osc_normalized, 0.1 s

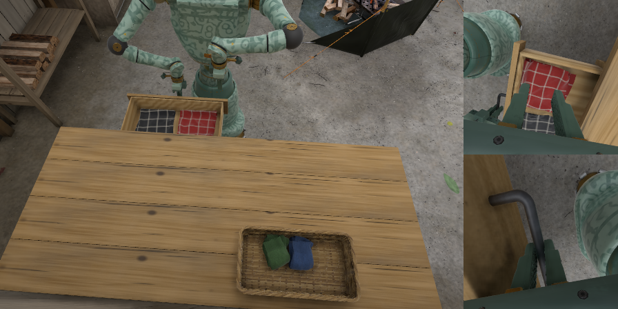R 242 -160 688, 23 0 -97, -97 -1 -23, 12. L 372 94 963, -3 0 -100, 100 0 -3, 31. Base. Camera 1256 190 1900, -48 -2 -88, -6 100 1

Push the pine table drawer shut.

[0.024, -0.003, 0.000, -0.001, -0.018, -0.006, 1.00, 0.000, 0.000, 0.000, 0.000, 0.000, 0.000, 0.44, 0.000, 0.000, 0.000]
